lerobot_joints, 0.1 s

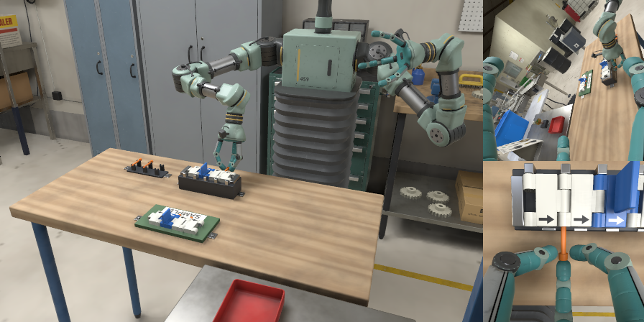R joints 76 45 -87 117 -152 98 -17, 514 -199 959, 35 0 -94, -47 -87 -18, 13, tips 0 -17 146, 15 9 146, -8 5 145. L joints 37 43 26 136 -103 98 -137, 377 221 1320, 49 -86 -12, -83 -42 -37, 142, tips 0 82 147, 71 -41 147, -71 -41 147. Torso joints 442. Base. Camera 1649 290 1571, -84 -33 -43, -36 93 -1
{"right_j1.pos": 75.6, "right_j2.pos": 45.0, "right_j3.pos": -87.2, "right_j4.pos": 116.5, "right_j5.pos": -151.9, "right_j6.pos": 97.7, "right_j7.pos": -16.7, "right_grip.pos": 9, "right_thumb_x.pos": 0.0, "right_thumb_y.pos": -16.9, "right_thumb_z.pos": 145.7, "right_index_x.pos": 14.8, "right_index_y.pos": 8.6, "right_index_z.pos": 145.9, "right_middle_x.pos": -8.0, "right_middle_y.pos": 4.7, "right_middle_z.pos": 145.3, "left_j1.pos": 37.1, "left_j2.pos": 43.1, "left_j3.pos": 25.8, "left_j4.pos": 135.5, "left_j5.pos": -103.2, "left_j6.pos": 97.8, "left_j7.pos": -137.2, "left_grip.pos": 100, "left_thumb_x.pos": 0.0, "left_thumb_y.pos": 82.0, "left_thumb_z.pos": 146.6, "left_index_x.pos": 71.1, "left_index_y.pos": -41.0, "left_index_z.pos": 146.5, "left_middle_x.pos": -71.1, "left_middle_y.pos": -41.0, "left_middle_z.pos": 146.5, "t1.pos": 442.1, "forward.pos": 0.0, "left.pos": 0.0, "turn_left.pos": 0.0}

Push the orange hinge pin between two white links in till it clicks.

{"right_j1.pos": 75.6, "right_j2.pos": 45.3, "right_j3.pos": -87.3, "right_j4.pos": 117.4, "right_j5.pos": -152.1, "right_j6.pos": 98.1, "right_j7.pos": -16.3, "right_grip.pos": 12, "right_thumb_x.pos": 0.0, "right_thumb_y.pos": -17.0, "right_thumb_z.pos": 145.7, "right_index_x.pos": 14.6, "right_index_y.pos": 8.4, "right_index_z.pos": 146.0, "right_middle_x.pos": -14.1, "right_middle_y.pos": 8.2, "right_middle_z.pos": 145.9, "left_j1.pos": 37.1, "left_j2.pos": 43.1, "left_j3.pos": 25.8, "left_j4.pos": 135.5, "left_j5.pos": -103.2, "left_j6.pos": 97.9, "left_j7.pos": -137.2, "left_grip.pos": 100, "left_thumb_x.pos": 0.0, "left_thumb_y.pos": 82.0, "left_thumb_z.pos": 146.6, "left_index_x.pos": 71.1, "left_index_y.pos": -41.0, "left_index_z.pos": 146.5, "left_middle_x.pos": -71.1, "left_middle_y.pos": -41.0, "left_middle_z.pos": 146.5, "t1.pos": 442.1, "forward.pos": -0.1, "left.pos": -0.1, "turn_left.pos": 0.0}
